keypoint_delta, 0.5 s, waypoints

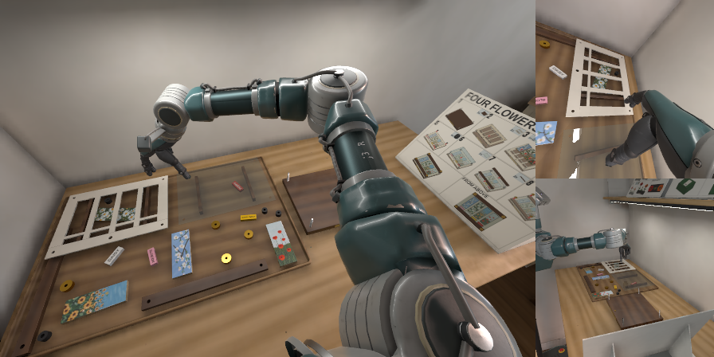R -280 421 423, 9 100 -2, -96 9 25, 96, tips 15 -12 123, 23 106 124, 6 107 125, -10 40 66, -22 39 60. Base. Head -38 46. Camera 563, 0 72 69, 100 0 0

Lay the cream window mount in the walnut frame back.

R503499500500500500500499500t500500500i500500500m500500500r500500501l500500500 B518525499
